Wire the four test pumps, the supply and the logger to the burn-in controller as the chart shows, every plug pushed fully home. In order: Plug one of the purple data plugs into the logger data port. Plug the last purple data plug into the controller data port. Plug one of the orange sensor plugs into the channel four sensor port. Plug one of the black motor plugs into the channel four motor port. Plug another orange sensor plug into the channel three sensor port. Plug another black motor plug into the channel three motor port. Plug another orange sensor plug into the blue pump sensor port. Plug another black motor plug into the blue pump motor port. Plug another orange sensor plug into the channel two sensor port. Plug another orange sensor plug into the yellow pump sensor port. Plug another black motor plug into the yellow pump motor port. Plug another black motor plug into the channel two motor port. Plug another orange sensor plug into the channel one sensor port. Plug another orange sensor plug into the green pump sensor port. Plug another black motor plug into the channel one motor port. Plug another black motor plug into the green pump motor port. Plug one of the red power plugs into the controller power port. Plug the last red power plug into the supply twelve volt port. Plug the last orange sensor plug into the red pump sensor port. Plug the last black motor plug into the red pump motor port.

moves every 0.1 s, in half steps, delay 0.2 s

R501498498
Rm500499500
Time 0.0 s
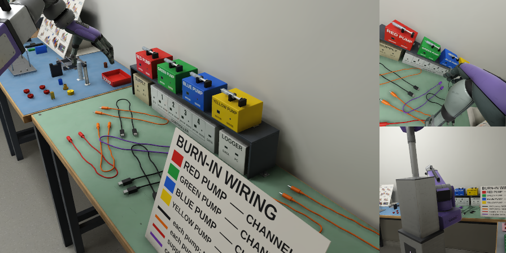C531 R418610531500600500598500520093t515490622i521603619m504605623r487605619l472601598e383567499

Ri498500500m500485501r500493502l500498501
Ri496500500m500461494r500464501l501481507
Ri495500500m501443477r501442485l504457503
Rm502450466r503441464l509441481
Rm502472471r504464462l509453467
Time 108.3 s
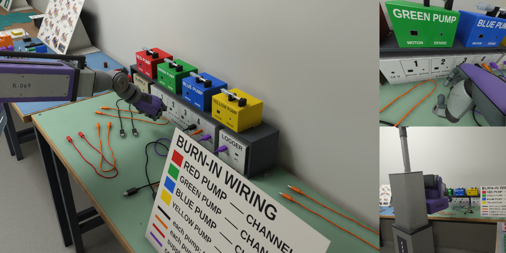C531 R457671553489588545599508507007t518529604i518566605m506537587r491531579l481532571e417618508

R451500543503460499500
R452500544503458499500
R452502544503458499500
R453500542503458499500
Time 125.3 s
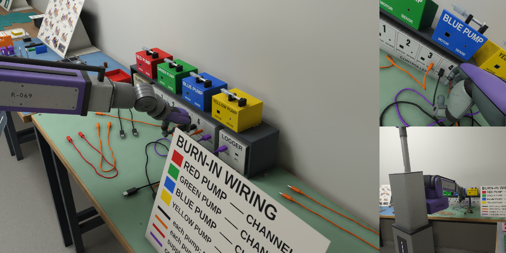C531 R482669516498598518583491555009t518528604i518568605m506536586r491531579l482532570e439615479

R496502480495458497500
R497504479497458496500
R497504479497458496500
R498504477496458498500
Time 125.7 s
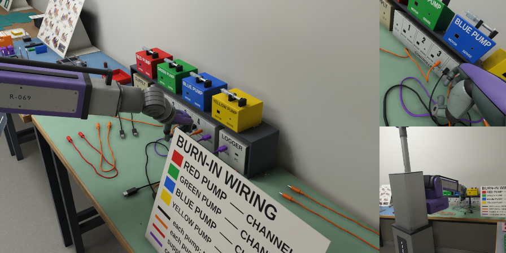C531 R481669512496599513564493577009t518528604i518568605m506536586r491531579l482532570e445615474

R498502477496458498500
R499502475498458499500
R497504474498458499500
R497504474498458499500
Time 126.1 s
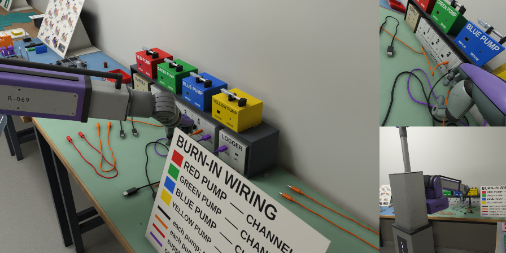C531 R481670507494599510536493593009t518528604i518568605m506536586r491531579l482532570e454616468

R497504474499458497500
R498502472499458497500
R498502472498458499500
R498502472498458499500
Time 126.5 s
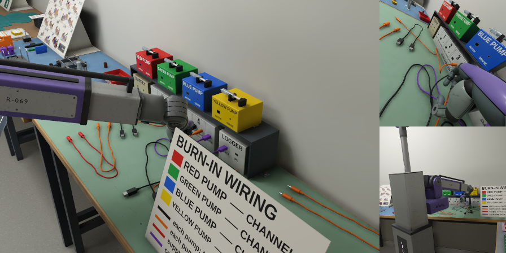C531 R480672503494600507511493599009t518528604i518568605m506536586r491531579l482532570e460617466

R498504472498458499500
R498504472498460499500
R496502471498460499500
R497502470498458499500
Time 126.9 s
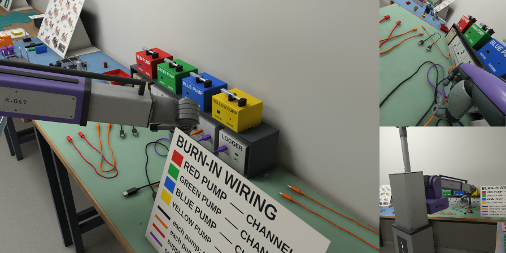C531 R480672497493600504482494598009t518528604i518568605m506536586r491531579l482532570e467618464

R497500470499458497500
R499500471499458497500
R496500471499458497500
R497500470499458497500
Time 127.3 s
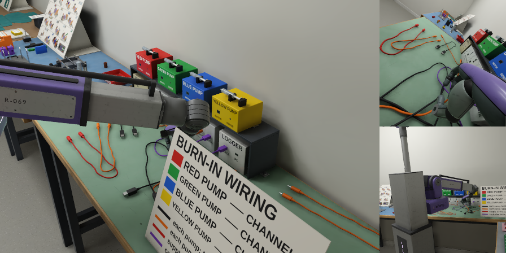C531 R480673491494600502452496587009t518528604i518568605m506536586r491531579l482532570e475618463

R497500470499458497500
R497500470498458499500
R497500470498458499500
R496500471499458497500
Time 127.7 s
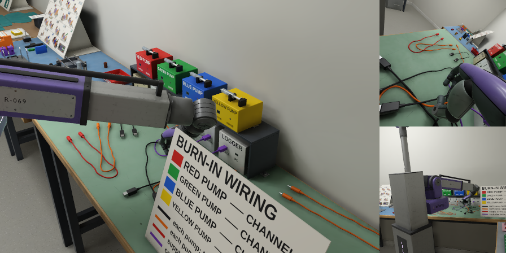C531 R479673486496600500431497572009t518528604i518568605m506536586r491531579l482532570e479618463

R496500471499458497500
R497502470498458499500
R497502470498458499500
R497504470498460499500
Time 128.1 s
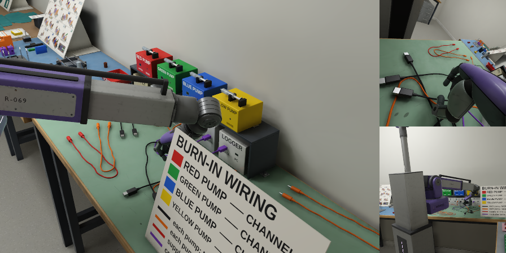C531 R479674480498600499413499549009t518528604i518568605m506536586r491531579l482532570e482618465

R496506471496460498500
R497510474496466500500
R496512480493476501500
R497510488493486501500
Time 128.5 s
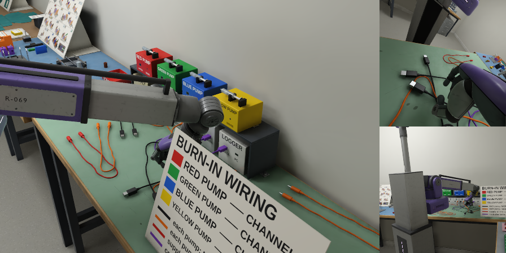C531 R478675474499600497403500523009t518528604i518568605m506536586r491531579l482532570e483619467

R498506495
hold
hold
hold
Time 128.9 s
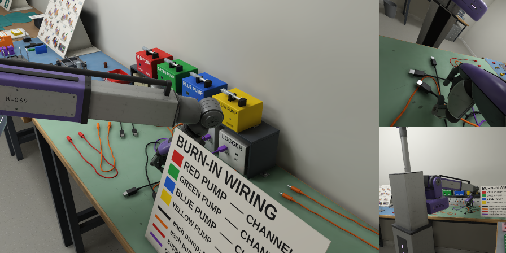C531 R478677472499600493401500515009t518528604i518568605m506536586r491531579l482532570e483621469

hold
R498498499
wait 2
R495506491494500499500
R494512484487500500500
R492522474479502503500
R492528470473502505500
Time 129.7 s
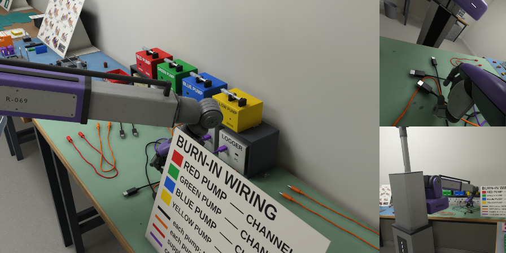C531 R478678471499599489401501515009t518528604i518568605m506536586r491531579l482532570e482622470

R492534474473502505500
R495534482476502504500
R498530490481500502500
R500524496486500502500
